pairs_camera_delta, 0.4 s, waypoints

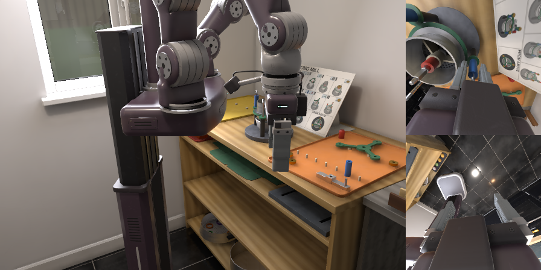R 145 34 647, 5 93 36, -12 36 -92, 94. L 385 -150 1497, 5 93 36, 100 -6 1, 31. Base. Camera 572, -5 -93 -36

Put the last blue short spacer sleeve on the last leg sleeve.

R: position x=+0 y=+0 z=+0 rotation rx=+0.0 ry=+0.0 rz=-0.1 | L: position x=+0 y=-23 z=-10 | base forward=+0 left=+0 turn_left=+0.0
